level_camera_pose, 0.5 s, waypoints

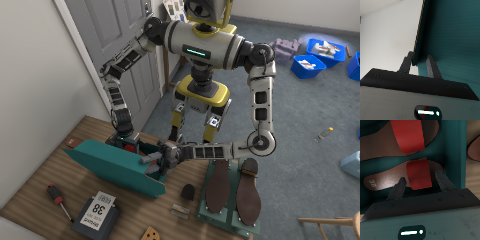R -239 731 387, -7 98 -20, -95 0 32, 76. L -114 532 225, -70 -50 -51, -18 82 -55, 36. Base. Camera 780, 1 79 62, 100 -1 0
R440683347493598480405500532076 L472633306430450449482582445036 B500500500

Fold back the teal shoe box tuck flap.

R440680347493598479405500532076 L474633308429455445484586451036
